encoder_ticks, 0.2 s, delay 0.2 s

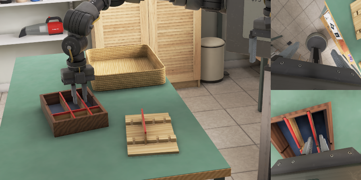R joints 105 52 -127 75 -69 15 53, 548 -527 881, 0 -1 -100, -87 50 0, 24. L joints 127 18 -96 129 -71 31 -156, 372 106 1087, 0 0 -100, 0 -100 0, 110. Torso joints 705. Base. Camera 1557 595 1511, -71 -60 -37, -63 77 -4
3244,2635,607,2897,1268,2217,2651,24,3492,2257,961,3517,1235,2399,276,110,705,0,0,2048

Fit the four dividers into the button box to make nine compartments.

3282,2635,590,2909,1252,2232,2655,24,3492,2258,961,3519,1236,2397,277,110,706,0,0,2048
